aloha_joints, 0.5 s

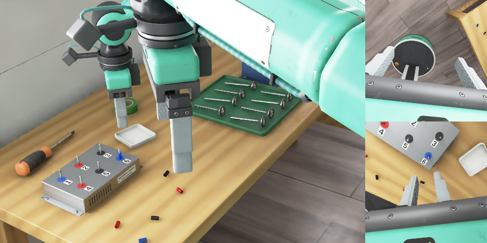R joints -46 125 24 77 121 -71 3, 610 -576 901, 0 0 -100, 0 -100 0, 28. L joints 126 4 -99 69 -55 98 -116, 574 -68 1156, 0 0 -100, 0 -100 0, 110. Torso joints 515. Camera 659 537 1528, -14 -85 -50, -98 18 -4
[2.196, 0.065, -1.725, 1.197, -0.953, 1.702, -2.017, 1.00, -0.809, 2.177, 0.427, 1.343, 2.103, -1.240, 0.046, 0.25, 0.515]

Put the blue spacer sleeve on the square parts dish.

[2.196, 0.065, -1.725, 1.197, -0.953, 1.702, -2.016, 1.00, -0.923, 2.189, 0.448, 1.297, 2.111, -1.157, 0.023, 0.25, 0.515]
